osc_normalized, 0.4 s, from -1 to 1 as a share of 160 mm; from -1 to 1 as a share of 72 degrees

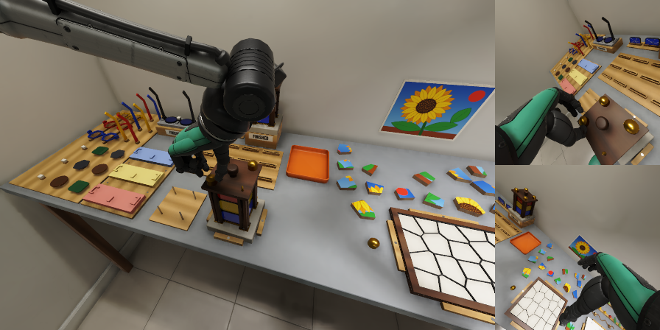R 408 -364 418, 1 0 -100, 100 -1 1, 96, tips 15 -12 123, 21 106 124, 4 106 125, -13 107 122, -28 104 102. L 418 132 192, 0 -1 -100, -38 -92 0, 24, tips 15 -27 124, 24 -67 126, 6 -67 125, -10 -40 66, -21 -39 60. Base. Head 9 33. Camera 162 13 461, 72 13 -68, 15 -99 -3

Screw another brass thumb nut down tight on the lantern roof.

[0.000, 0.000, 0.000, 0.000, 0.000, 0.000, -1.00, 0.000, 0.000, 0.000, 0.000, 0.000, 0.000, 0.000, 0.000, 0.000, 0.000, 0.000, 0.000, 0.000, 0.000, 0.000, -0.003, 0.001, -0.037, -0.001, -0.001, 0.409, 0.50, 0.000, 0.000, 0.000, 0.000, 0.000, 0.000, 0.000, 0.000, 0.000, 0.000, 0.000, 0.000, 0.000, 0.000, 0.000, 0.000, 0.000, 0.000, 0.000, 0.000]
